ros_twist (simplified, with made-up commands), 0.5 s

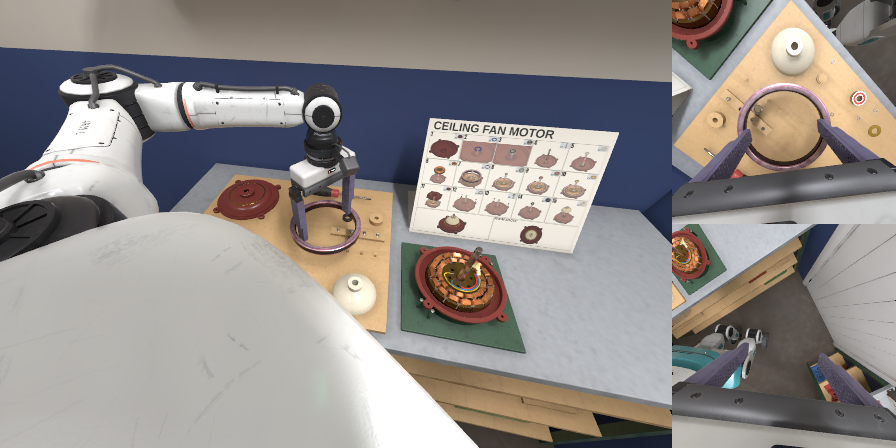R 272 -379 430, 0 0 -100, 0 -100 0, 128. L 377 393 109, 0 0 -100, -100 -1 0, 121. Base. Head 49 46. Camera 123 62 528, 45 53 -72, 76 -65 0

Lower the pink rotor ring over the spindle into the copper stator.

right_twist: {linear: {x: 0.000, y: 0.000, z: 0.000}, angular: {x: 0.00, y: 0.00, z: 0.00}}
right_gripper: {position: 0.128}
left_twist: {linear: {x: 0.092, y: -0.178, z: 0.106}, angular: {x: 0.01, y: 0.00, z: 0.27}}
left_gripper: {position: 0.128}
cmd_vel: {linear: {x: 0.000, y: 0.000}, angular: {z: 0.000}}
head: {pan: 0.00, tilt: 0.00}
